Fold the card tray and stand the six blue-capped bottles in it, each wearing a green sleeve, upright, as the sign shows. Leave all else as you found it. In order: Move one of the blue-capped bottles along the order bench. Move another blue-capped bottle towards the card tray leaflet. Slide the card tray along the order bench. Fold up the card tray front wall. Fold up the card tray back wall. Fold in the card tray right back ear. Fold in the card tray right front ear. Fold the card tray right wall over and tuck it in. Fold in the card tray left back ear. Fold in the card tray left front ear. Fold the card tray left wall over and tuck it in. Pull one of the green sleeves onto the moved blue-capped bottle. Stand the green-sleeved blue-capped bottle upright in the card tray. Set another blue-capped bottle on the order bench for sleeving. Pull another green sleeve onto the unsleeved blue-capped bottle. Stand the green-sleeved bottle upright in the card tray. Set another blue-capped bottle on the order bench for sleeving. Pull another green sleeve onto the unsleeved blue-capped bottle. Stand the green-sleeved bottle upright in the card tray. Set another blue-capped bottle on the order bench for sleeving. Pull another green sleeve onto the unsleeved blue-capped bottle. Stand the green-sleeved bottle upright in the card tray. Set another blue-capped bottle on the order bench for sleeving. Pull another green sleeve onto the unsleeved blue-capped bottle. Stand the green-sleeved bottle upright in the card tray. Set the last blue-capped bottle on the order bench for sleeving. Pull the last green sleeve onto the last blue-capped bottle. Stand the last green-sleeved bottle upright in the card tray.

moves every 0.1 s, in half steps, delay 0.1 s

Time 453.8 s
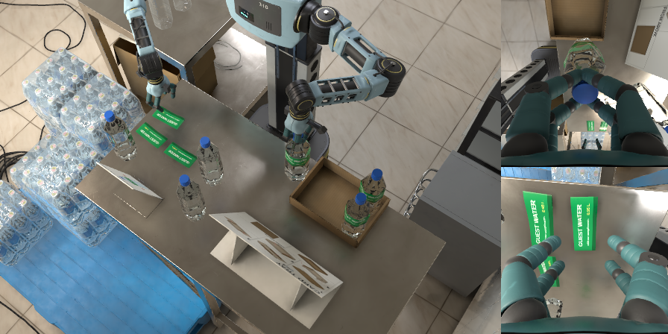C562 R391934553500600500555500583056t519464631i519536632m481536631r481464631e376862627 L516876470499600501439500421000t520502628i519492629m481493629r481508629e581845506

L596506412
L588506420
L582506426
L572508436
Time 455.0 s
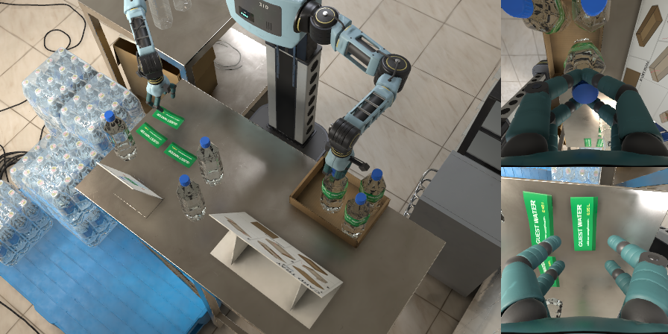C562 R391934553500600500555500583056t519464631i519536632m481536631r481464631e376862627 L541885446500600501439501421000t520502628i519492629m481493629r481508629e584846508

L504540498
L506532494
L506528494
L504520496
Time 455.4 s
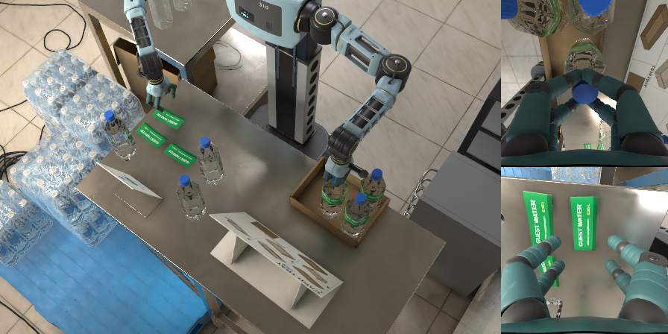C562 R391934553500600501555500583056t519464631i519536632m481536631r481464631e376862627 L542895445500600501439501421000t520502628i519492629m481493629r481508629e584847509

L502514500
L500508504
L500506504
hold
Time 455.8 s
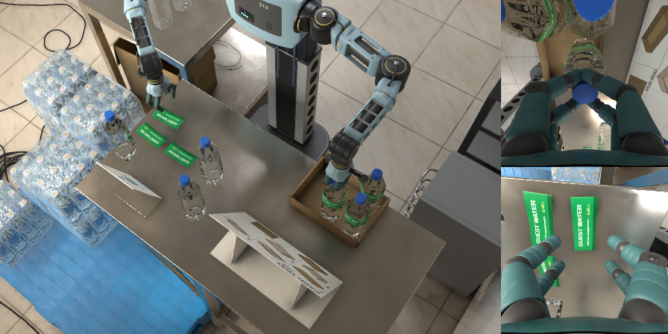C562 R391934553500600501555500583056t519464631i519536632m481536631r481464631e376862627 L542898444500600501439501421000t520502628i519492629m481493629r481508629e584847509

hold
hold
hold
L500494502
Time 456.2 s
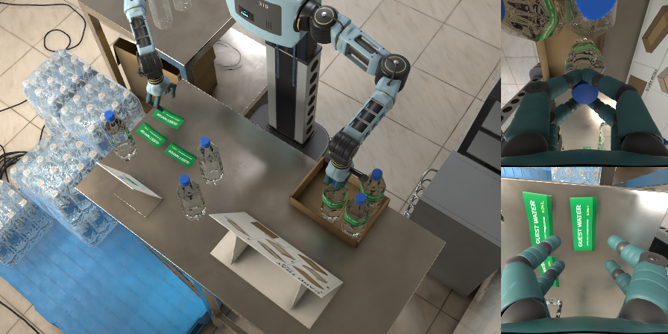C562 R391934554500600500555500583056t519464631i519536632m481536631r481464631e376862627 L542898445500600500439500421000t520502628i519492629m481493629r481508629e584847509

hold
hold
hold
L500500504t498478484i500536471m500534472r500463470
Lt499490493i500522485m500520486r500477485
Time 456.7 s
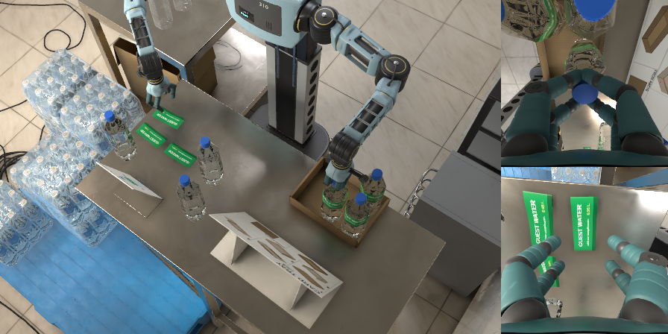C562 R391934553500600500555500583056t519464631i519536632m481536631r481464631e376862627 L542898445500600500439500421000t520502628i519492629m481493629r481508629e584847509

Lt499511501i500498498m500497499r500501498
Lt499521503i500484502m500484502r500515502
Lt499523504i500482503m500483503r500516502
Lt498517502i500482502m500483502r500517502
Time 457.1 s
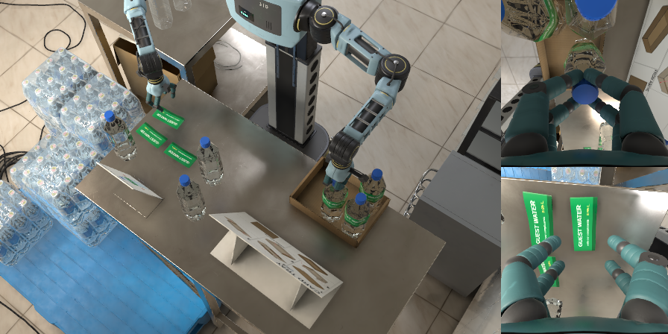C562 R391934553500600500555500583056t519464631i519536632m481536631r481464631e376862627 L542898445500600500439500421015t520516630i519485630m481486629r481514630e584847509

Lt499505501i500491501m500489501r500507501
Lt499499500i500499500m500498500r500501500
Lt500497500i500503500m500502500
hold
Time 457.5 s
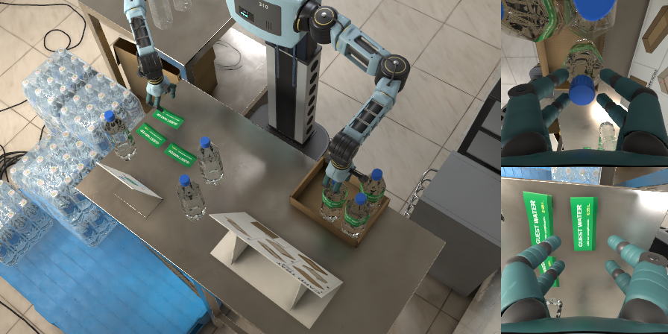C562 R391934553500600500555500583056t519464631i519536632m481536631r481464631e376862627 L542899445500600500439500421036t519526631i519473631m481473631r481525631e584847509

Lm500502500
Lt500499500
Li500501500m500501500
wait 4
L498498504
L496498506
hold
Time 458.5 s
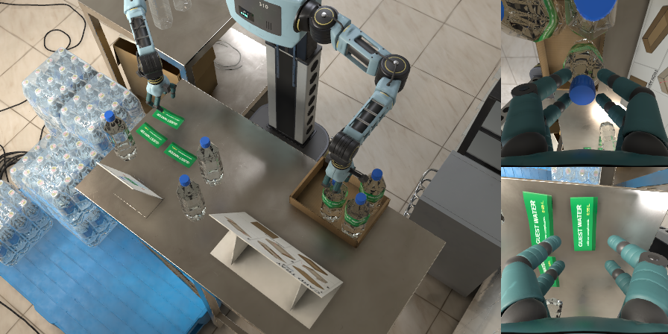C562 R391934553500600500555500583056t519464631i519536632m481536631r481464631e376862627 L542899445500600500439500421030t519523631i519477631m481477631r481524631e584847509

hold
hold
hold
L500478502t500505500i500495500m500495500r500504500
L502458502
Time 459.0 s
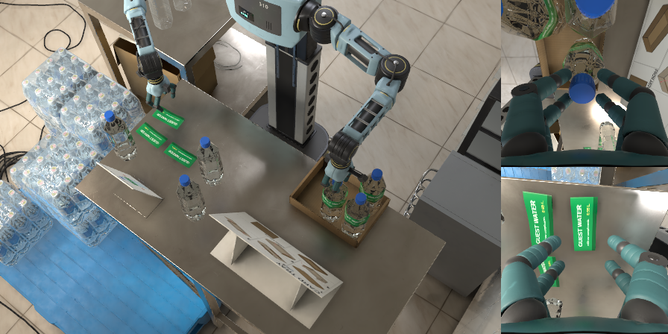C562 R391934553500600500555500583056t519464631i519536632m481536631r481464631e376862627 L542899445500600500439500421030t519523631i519477631m481477631r481524631e584847509

L502440502r500504500
L498432504t500503500i500496500m500496500r500504500
L478438512
L454446522t500502500
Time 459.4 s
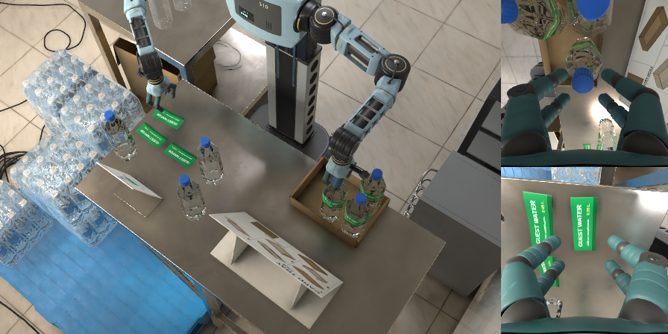C562 R391934553500600500555500583056t519464631i519536632m481536631r481464631e376862627 L542891445500600500439500421040t519528631i519472631m481472631r481528631e584847508

L424460534
L400470544
L382478552
L368482558
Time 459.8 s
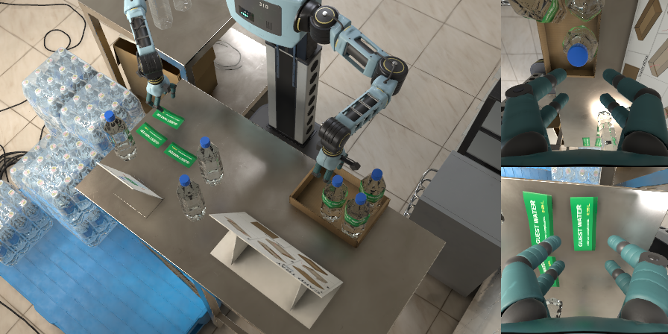C562 R391934553500600500555500583056t519464631i519536632m481536631r481464631e376862627 L533884448500600500439500420043t519530631i519470631m481470631r481530631e581846506

L356484562
L348486566e420500452
L340488568e408500452
L336490570e392498454
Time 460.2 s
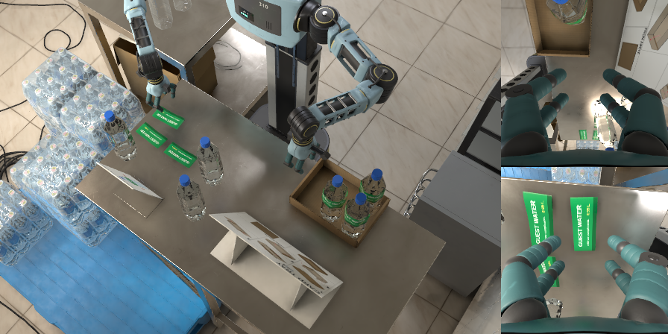C562 R391934553500600500555500583056t519464631i519536632m481536631r481464631e376862627 L511882457500600500439500420044t519530631i519470631m481470631r481530631e571847499

L332492572e380500458
L332492572e370500464
Re500500498 L334496572e368484476
L338498570498502502500e366476486
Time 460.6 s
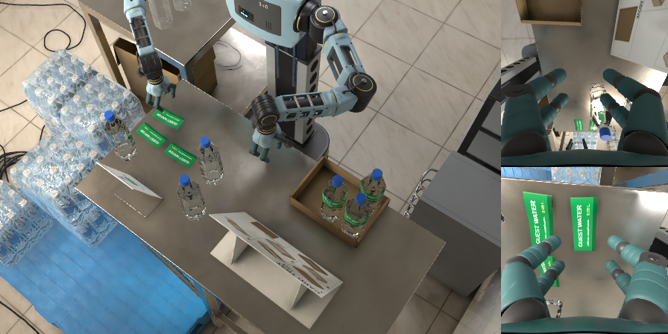C562 R391934553500600500555500583056t519464631i519536632m481536631r481464631e376862627 L485881467501600501439501420044t519530631i519470631m481470631r481530631e554847493

L344498568
L352500564
L360502560
L372506554
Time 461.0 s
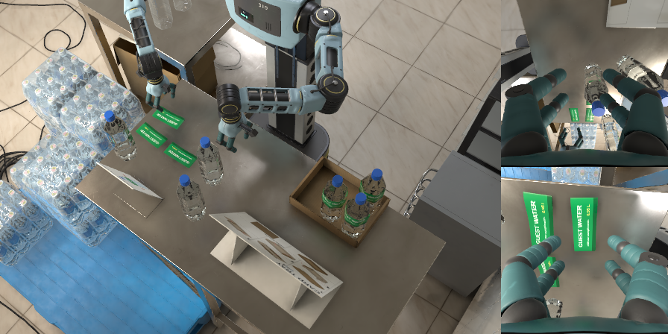C562 R391934553500600500555500583056t519464631i519536632m481536631r481464631e376862627 L460881477501600500439501421044t519530631i519470631m481470631r481530631e533844491

L388510548
L408514540
L438514528
hold
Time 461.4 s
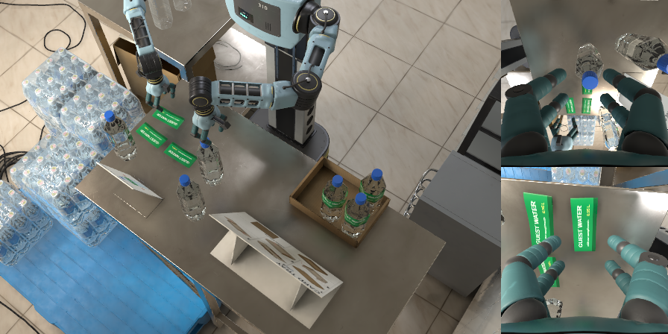C562 R391934554500600500555500583056t519464631i519536632m481536631r481464631e376862627 L441882484501600500439501421044t519530631i519470631m481470631r481530631e516843494

hold
hold
hold
hold
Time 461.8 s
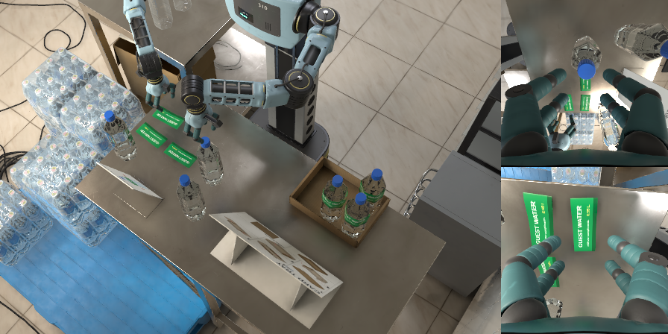C562 R391934554500600500555500583056t519464631i519536632m481536631r481464631e376862627 L437883486500600500439500421044t519530631i519470631m481470631r481530631e512843496

hold
hold
L504498500
L506498498
hold
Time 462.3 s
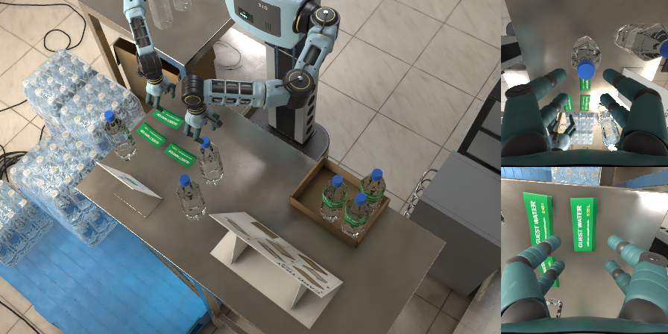C562 R391934554500600500555500583056t519464631i519536632m481536631r481464631e376862627 L437883486500600500439500421044t519530631i519470631m481470631r481530631e512843496

hold
hold
hold
L502532500t500497499i500505499m500505499r500495499
L500560498t500486496i500521494m500521494r500479494
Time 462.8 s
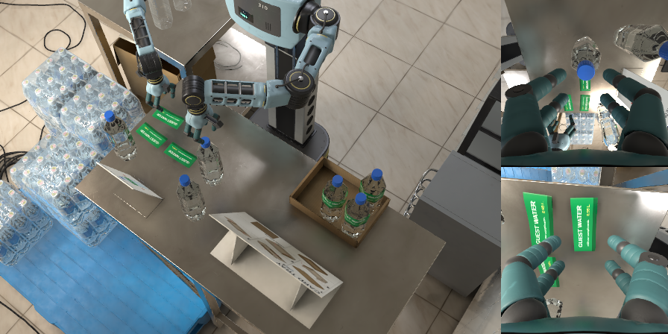C562 R391934554500600500555500583056t519464631i519536632m481536631r481464631e376862627 L437884486500600500439500421042t519529631i519471631m481471631r481529631e512843495

L500574498t500496499i500506499m500506499r500494499
L502568498t500486497i500521494m500520494r500480494
L504556500t500504502i500493503m500493503r500507503
L504548502
